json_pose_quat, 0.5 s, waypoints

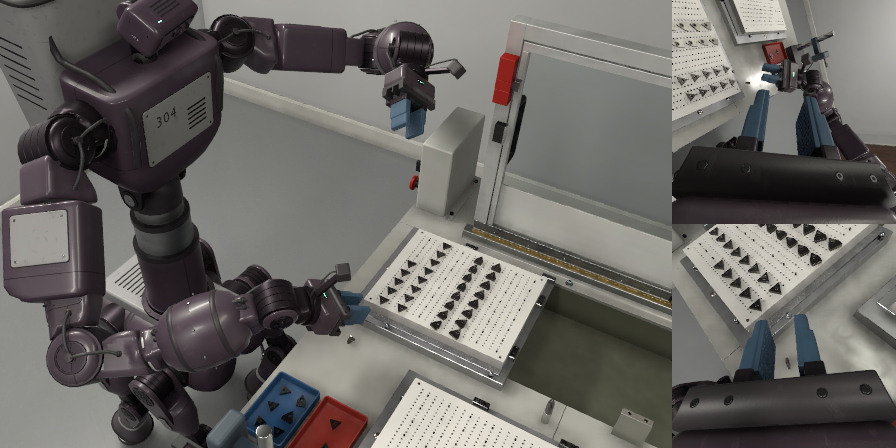R 641 -103 88, 50 73 -46, 82 -57 -1, 23. L 599 144 338, 40 -80 -44, -48 -59 64, 30. Camera 1041 -828 1022, -39 64 -66, 85 53 0
{"right": {"position": [0.641, -0.103, 0.088], "rotation": [0.245, -0.760, -0.392, -0.457], "gripper": 0.023}, "left": {"position": [0.599, 0.144, 0.338], "rotation": [0.431, 0.839, -0.132, 0.305], "gripper": 0.030}}

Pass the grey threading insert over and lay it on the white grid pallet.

{"right": {"position": [0.630, -0.098, 0.010], "rotation": [0.229, -0.768, -0.476, -0.362], "gripper": 0.024}}
